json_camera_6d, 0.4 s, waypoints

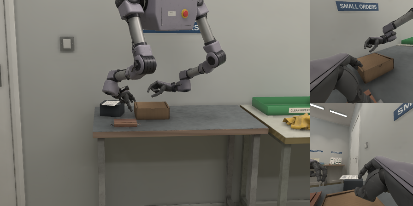R -24 -61 2663, -75 63 -21, -66 -67 32, 12, tips 15 28 124, 22 66 125, 5 44 74, -11 40 66, -27 38 60. L -134 11 2481, 47 77 42, -4 50 -87, 94, tips 15 6 124, 25 -101 125, 5 -104 125, -11 -40 66, -27 -38 60. Base. Camera 671, 1 -98 -22
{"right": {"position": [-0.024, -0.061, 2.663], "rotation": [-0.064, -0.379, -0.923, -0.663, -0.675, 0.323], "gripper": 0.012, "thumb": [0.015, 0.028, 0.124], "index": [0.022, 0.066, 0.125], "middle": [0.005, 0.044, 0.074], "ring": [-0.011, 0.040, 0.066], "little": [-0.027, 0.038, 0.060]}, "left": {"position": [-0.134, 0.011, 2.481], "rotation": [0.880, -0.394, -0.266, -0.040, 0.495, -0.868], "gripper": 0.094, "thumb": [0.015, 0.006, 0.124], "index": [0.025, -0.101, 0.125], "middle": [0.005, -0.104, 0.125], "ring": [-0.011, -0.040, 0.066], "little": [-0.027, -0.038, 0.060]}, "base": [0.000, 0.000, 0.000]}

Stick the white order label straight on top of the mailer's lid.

{"right": {"position": [-0.024, -0.061, 2.663], "rotation": [-0.064, -0.379, -0.923, -0.663, -0.675, 0.323], "gripper": 0.012, "thumb": [0.015, 0.028, 0.124], "index": [0.022, 0.066, 0.125], "middle": [0.005, 0.044, 0.074], "ring": [-0.011, 0.040, 0.066], "little": [-0.027, 0.038, 0.060]}, "left": {"position": [-0.196, 0.023, 2.505], "rotation": [0.899, -0.213, -0.383, -0.133, 0.700, -0.701], "gripper": 0.061, "thumb": [0.015, -0.012, 0.124], "index": [0.024, -0.083, 0.126], "middle": [0.005, -0.087, 0.125], "ring": [-0.012, -0.040, 0.066], "little": [-0.027, -0.037, 0.059]}, "base": [0.000, 0.000, 0.000]}
